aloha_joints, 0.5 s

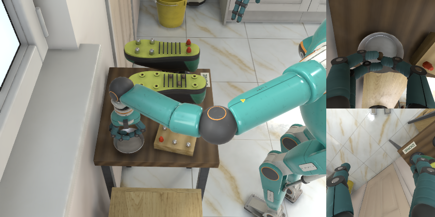R joints 115 44 -64 104 103 -99 -2, 420 -16 260, 0 0 -100, 0 100 0, 126, tips 0 -75 146, 12 74 147, -12 74 147. L joints 47 85 -33 72 -92 81 -135, 466 579 41, 0 0 -100, -68 -73 1, 0, tips 0 9 130, 12 -11 132, -12 -3 128. Torso joints 425. Base. Camera -38 994 971, 41 -48 -77, -76 -65 1
[0.815, 1.476, -0.569, 1.260, -1.598, 1.407, -2.352, 0.00, 0.000, 0.009, 0.130, 0.012, -0.011, 0.132, -0.012, -0.003, 0.128, 2.014, 0.763, -1.125, 1.816, 1.803, -1.737, -0.039, 1.00, 0.000, -0.075, 0.146, 0.012, 0.074, 0.147, -0.012, 0.074, 0.147, 0.425, 0.000, 0.000, 0.000]

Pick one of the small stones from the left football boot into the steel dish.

[0.804, 1.432, -0.589, 1.240, -1.626, 1.366, -2.349, 0.00, 0.000, 0.005, 0.128, 0.012, -0.003, 0.127, -0.012, -0.003, 0.128, 2.014, 0.763, -1.125, 1.816, 1.803, -1.737, -0.038, 1.00, 0.000, -0.075, 0.146, 0.012, 0.074, 0.147, -0.012, 0.074, 0.147, 0.425, 0.000, 0.000, 0.000]
